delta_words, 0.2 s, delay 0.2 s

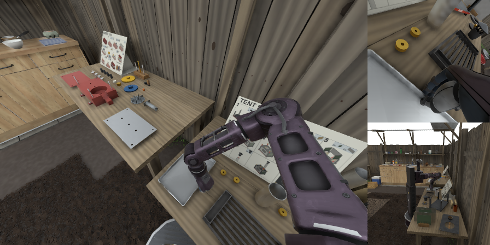R 79 573 190, -18 97 15, 73 24 -64, 0, tips 13 34 104, 19 44 104, 5 44 104, -8 33 51, -17 33 47. Base. Head 8 46. Camera 1306, 0 72 70, 100 0 0

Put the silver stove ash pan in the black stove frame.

R right 1 up 8 tipaway 2 tipleft 2t506539473i497482490m498481488r500500498l500500498 B500500500
